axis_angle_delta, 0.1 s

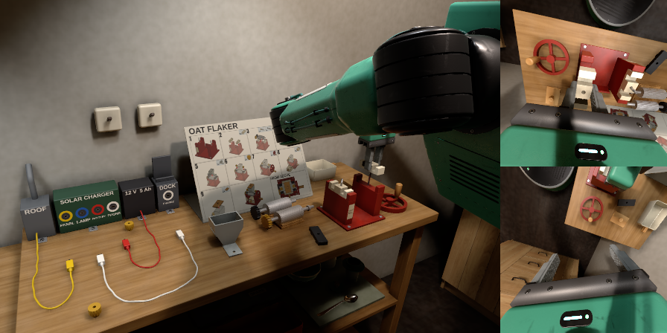R 578 -305 1193, 0 0 -100, 77 64 0, 100. L 567 -113 1016, -1 0 -100, -18 98 0, 27. Base. Camera -281 598 1447, 86 -31 -40, -32 -95 3

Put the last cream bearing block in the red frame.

right position: 0.0 0.0 0.0
left position: 0.0 0.0 -0.6; gripper: 1.7
base: 0.0 0.0 0.0
